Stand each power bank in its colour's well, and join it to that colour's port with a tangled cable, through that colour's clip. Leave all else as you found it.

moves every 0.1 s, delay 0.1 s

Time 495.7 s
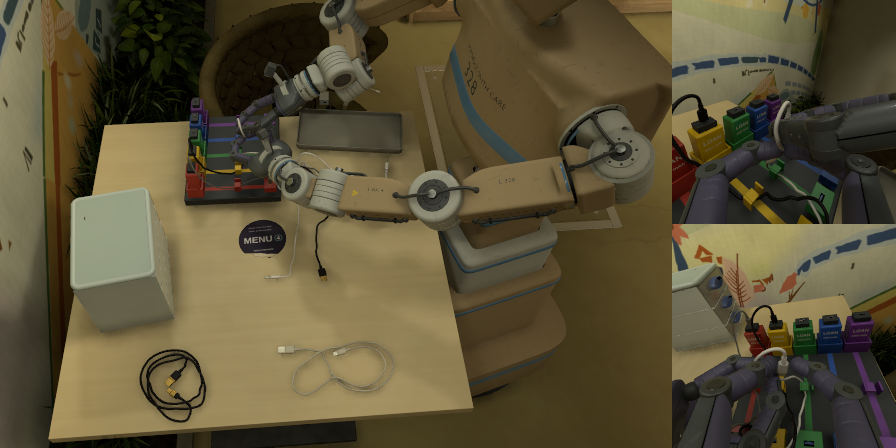C555 R451748482415548478488523597012t500485646i500514647e507732551 L451753480442521579578485561000t500508630i500493631e545719410

Rt500505500i500494500
Rt500506497i500490496
Rt500521488i500468481
Rt500533477i500453462
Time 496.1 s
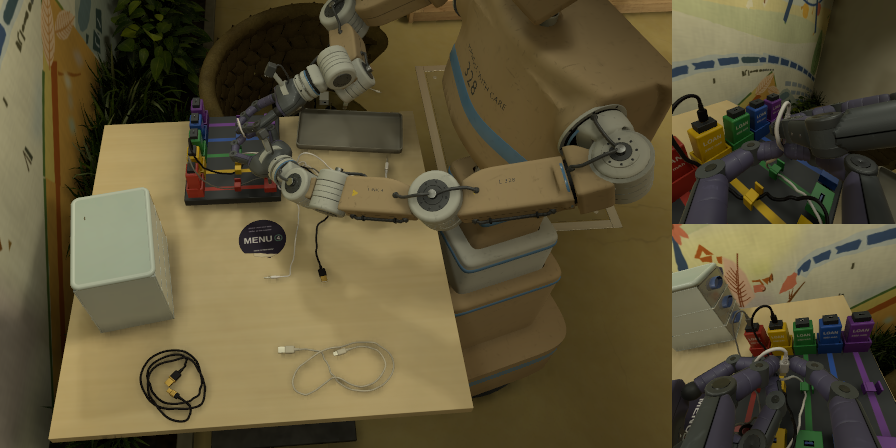C555 R451748482415548478488523597007t500488647i500512648e507732551 L451753480442521579578485561000t500508630i500493631e545719410

Rt500537473i500450455
Ri500450455
Rt500535475
hold
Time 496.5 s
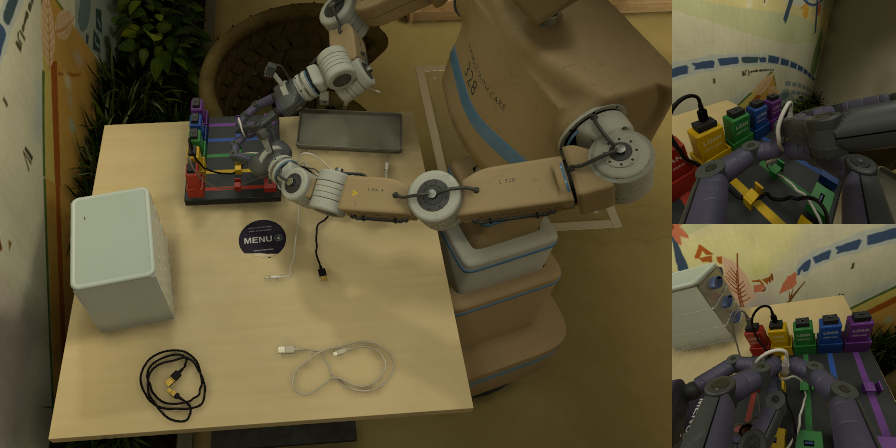C555 R451748482415548478488523597003t500491645i500511646e507732551 L451753480442521579578485561000t500508630i500493631e545719410

hold
Lt500492494i500515490
Lt500498497i500507494
Lt500506500i500496499
Lt500508501i500491500
Lt500509502i500490501
Lt500505501
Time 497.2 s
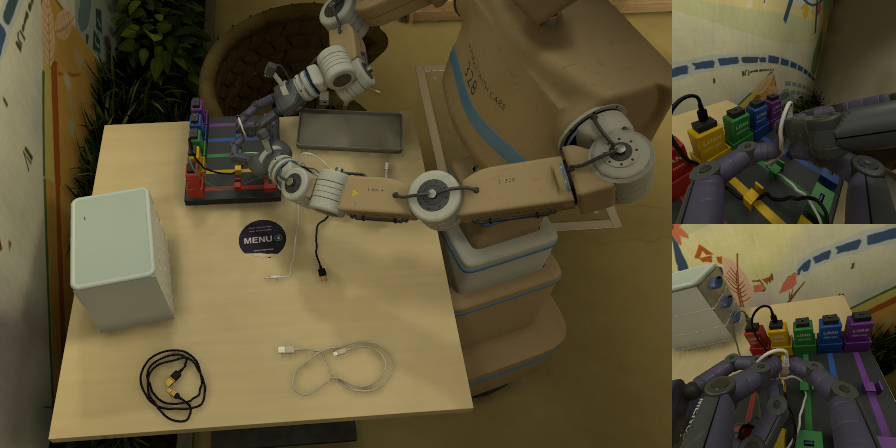C555 R451748482415548478488523597003t500491645i500511646e507732551 L451753480442521579578485561006t500512629i500490630e545719410

Li500497500
Lt500499500
Lt500499500
hold
R503497499 L503497498
R501497499501501501500 L505497497
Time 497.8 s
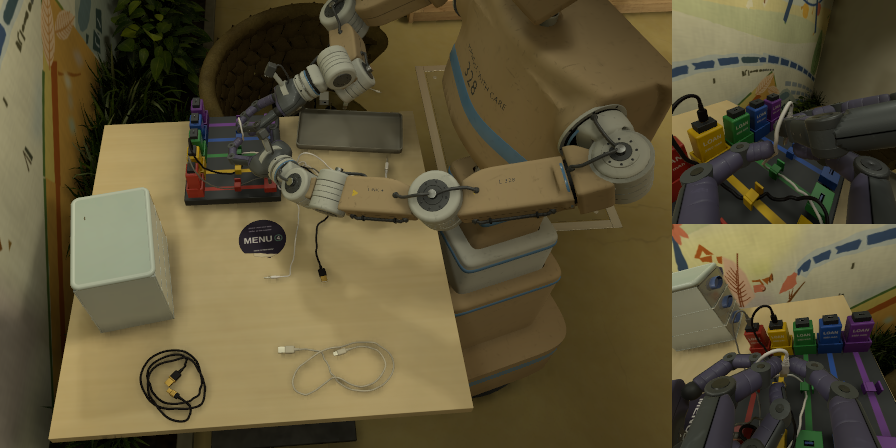C555 R451748482415548478488523597003t500491645i500511646e507732551 L451753480442521579578485561016t500516630i500484631e545719410

R497496499503500503500e499499500 L507497494
R492495498505500505500 L510497489
R489495498506500506500 L511497487
R490494497507500506500 L511497488
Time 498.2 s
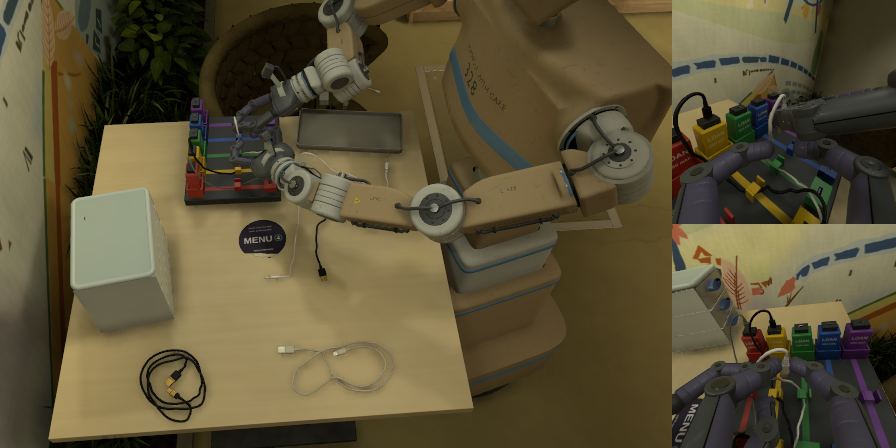C555 R448747482413546480488518598003t500491645i500511646e506731551 L453752477442521579577485561016t500516630i500483631e546721403

R493495498505500504500 L509498491
R499496499502500502500 L505498496
hold
R503498500
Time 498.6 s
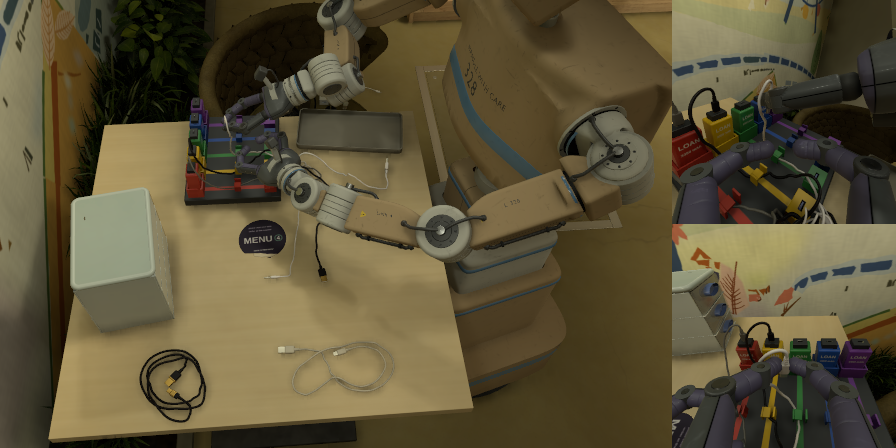C555 R444746482411542484487511599003t500491645i500511646e506731549 L456752473442521579577485561016t500516630i500483631e548724396

hold
hold
R497497499502502501500
R491497499504504501500
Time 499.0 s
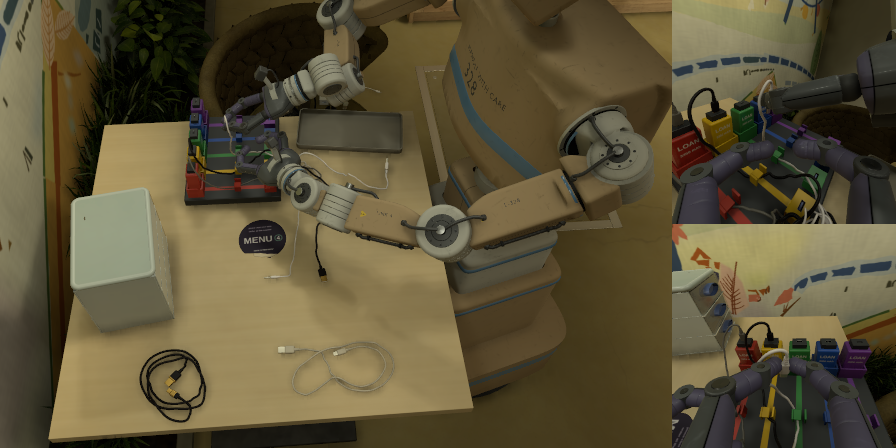C555 R444746482411542484487510599003t500491645i500511646e506730549 L456752474442521579578485561016t500516630i500483631e548724396

R484497499507507501500
R479496499509509501500t500534476i500449454
R478496499508508501500
R481498501505505501500
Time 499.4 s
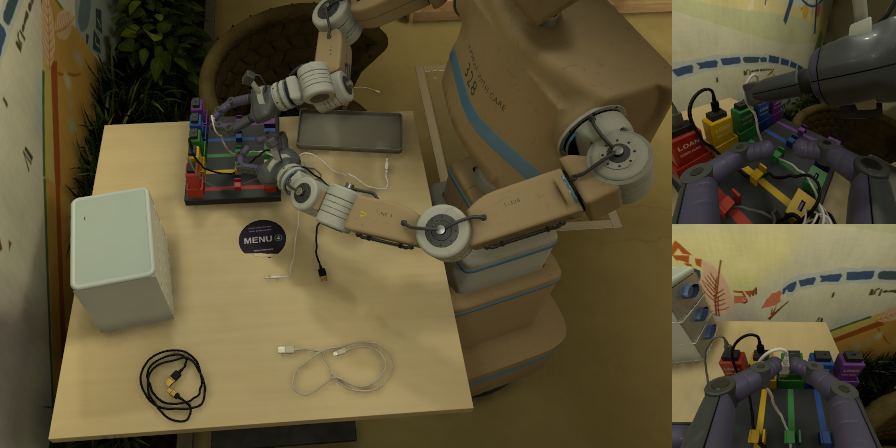C555 R436745482409542497496501600003t500491645i500511646e503727542 L456752473442521579578485561016t500516630i500483631e548724396

R483500502502503501500t500535474i500450455
R485501503
R489501502
R492500502
